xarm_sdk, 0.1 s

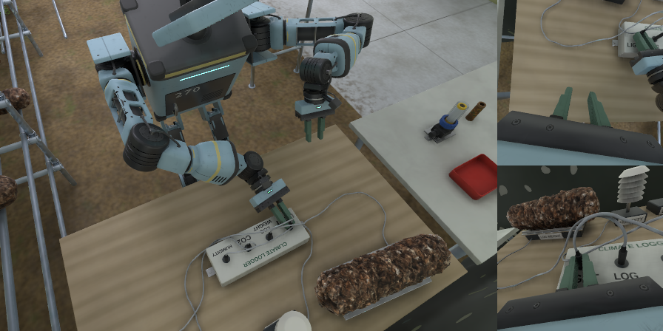R 668 36 922, 93 17 -33, 17 -98 -1, 10. L 484 232 1018, 42 -7 -91, -17 -98 0, 30. Base. Camera 929 -266 1768, -48 29 -83, 46 89 3
right.set_servo_cartesian([667.9, 36.1, 922.0, -179.0, -70.5, 9.1])
right.set_gripper_position(79)
left.set_servo_cartesian([483.6, 232.3, 1017.7, 179.9, -25.0, -10.0])
left.set_gripper_position(233)
base.move(0.0, 0.0, 0.0)

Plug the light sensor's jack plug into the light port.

right.set_servo_cartesian([668.0, 36.0, 923.1, -178.1, -70.1, 8.7])
right.set_gripper_position(1)
left.set_servo_cartesian([484.2, 232.3, 1018.1, 179.9, -25.0, -10.0])
base.move(0.0, -0.2, 0.0)
